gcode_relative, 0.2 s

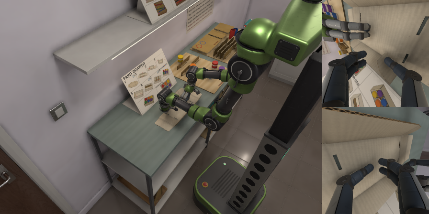R 517 47 883, -10 63 -77, -14 76 64, 11, tips 0 -12 143, 12 15 147, -12 15 147. L 546 147 919, 29 -68 -67, -11 68 -73, 40, tips 0 29 145, 12 -28 146, -12 -28 147. Base. Camera -199 918 2062, 50 -46 -74, -69 -72 -2

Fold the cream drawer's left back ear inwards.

T1 G91 G1 X0.4 Y-0.2 Z-0.2 A0.0 B0.0 C0.0 S48.3
T2 G91 G1 X0.0 Y0.6 Z12.8 A0.0 B0.0 C0.0 S39.6
